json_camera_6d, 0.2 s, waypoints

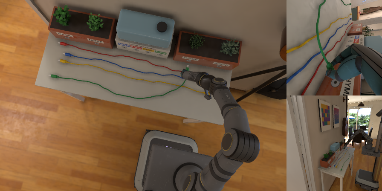R 214 -115 1119, 8 -39 92, -98 -18 1, 4, tips 12 28 104, 13 51 105, 6 38 53. Base. Camera 1138, 2 -14 -99
{"arm": {"position": [0.214, -0.115, 1.119], "rotation": [-0.160, 0.902, 0.401, -0.984, -0.178, 0.007], "gripper": 0.004, "thumb": [0.012, 0.028, 0.104], "index": [0.013, 0.051, 0.105], "middle": [0.006, 0.038, 0.053]}, "base": [0.000, 0.000, 0.000]}

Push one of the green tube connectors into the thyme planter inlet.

{"arm": {"position": [0.214, -0.116, 1.120], "rotation": [-0.164, 0.903, 0.398, -0.983, -0.183, 0.009], "gripper": 0.000, "thumb": [0.014, 0.040, 0.100], "index": [0.014, 0.040, 0.101], "middle": [0.006, 0.038, 0.053]}, "base": [0.000, 0.000, 0.000]}
